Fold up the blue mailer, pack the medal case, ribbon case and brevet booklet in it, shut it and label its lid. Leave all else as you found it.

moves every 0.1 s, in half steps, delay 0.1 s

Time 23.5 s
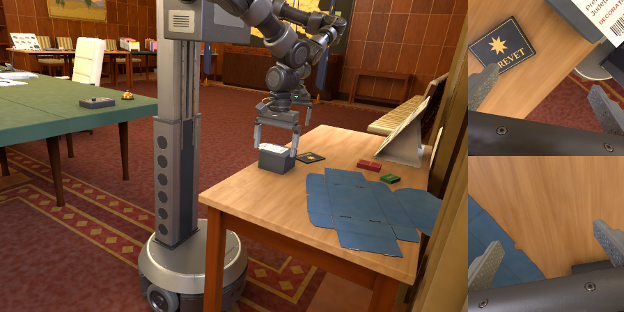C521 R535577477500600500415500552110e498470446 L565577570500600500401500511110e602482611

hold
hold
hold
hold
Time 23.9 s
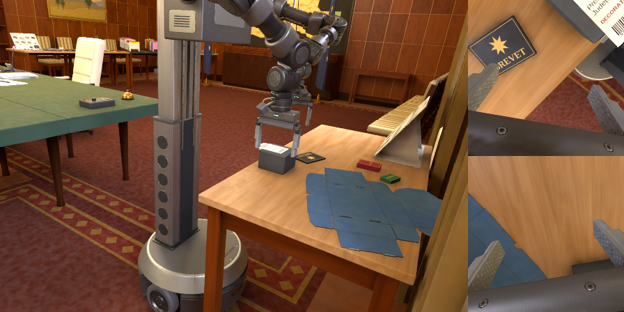C521 R536577478500600500415500552110e498470447 L565577570500600500401500511110e602482611

B506500497
B518500492
B534500487
B547500484
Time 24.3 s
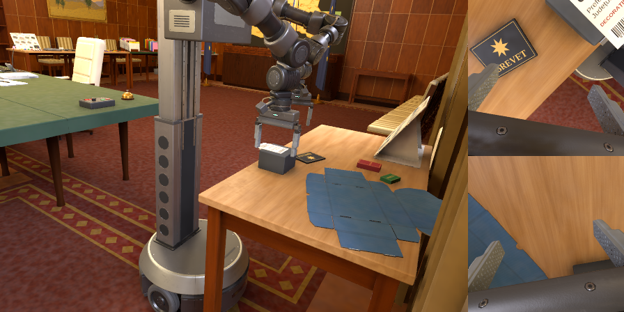C521 R536577476500600500415500553110e499470445 L567577568500600500401500512110e605482608

B555499481
B558499478
B555499479
B548499482
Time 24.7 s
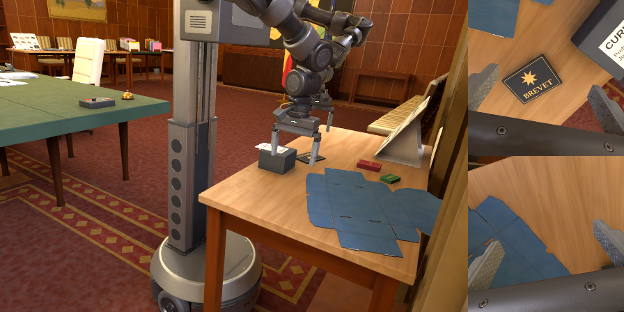C521 R548578459500600500418500558110e508470431 L584578550499600500402499518110e623482588

B537500485
B523500491
hold
hold
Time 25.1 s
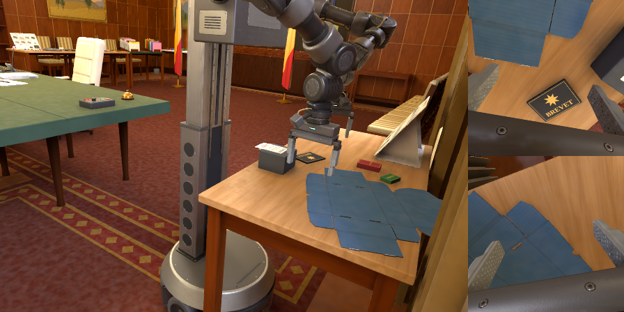C521 R556578447500600501421499561110e516470421 L596578536499600500402499521110e637482573

hold
hold
hold
hold
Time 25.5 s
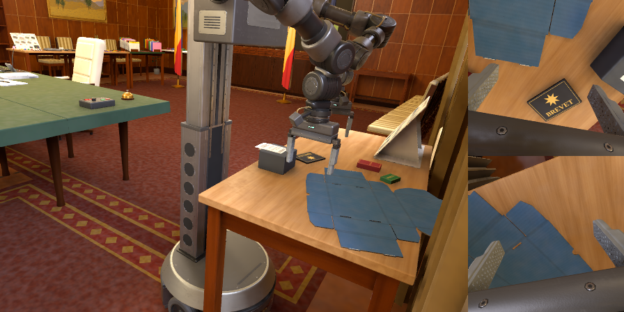C521 R555577448500600500421500561110e515470421 L595577537500600500402500522110e637482573

hold
hold
hold
R499502501 L499502501
